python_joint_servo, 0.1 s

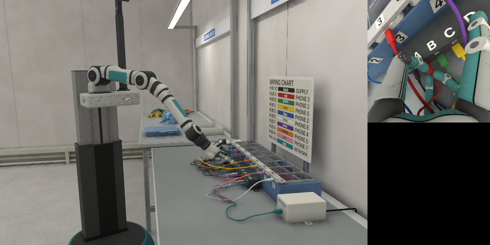R joints -29 89 49 81 26 70, 701 473 873, 28 64 -71, -28 -66 -70, 18, tips 0 -14 132, 105 -35 135, 9 16 132, -10 16 132, -102 -33 138. Torso joints 893. Base. Camera 1995 -509 1366, -86 48 -16, 49 87 -3
arm.servo_j([-0.501, 1.549, 0.864, 1.419, 0.451, 1.225])
arm.gripper.move(0.018)
arm.move_thumb(0.000, -0.014, 0.132)
arm.move_index(0.105, -0.035, 0.135)
arm.move_middle(0.009, 0.016, 0.132)
arm.move_ring(-0.010, 0.016, 0.132)
arm.move_little(-0.102, -0.033, 0.138)
torso.move(0.893)
base.move(0.000, 0.000, 0.000)

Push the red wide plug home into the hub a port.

arm.servo_j([-0.499, 1.550, 0.865, 1.446, 0.462, 1.197])
arm.gripper.move(0.001)
arm.move_index(0.103, -0.034, 0.137)
arm.move_middle(0.008, 0.011, 0.131)
arm.move_ring(-0.007, 0.011, 0.131)
arm.move_little(-0.103, -0.033, 0.137)
base.move(0.000, 0.000, 0.001)
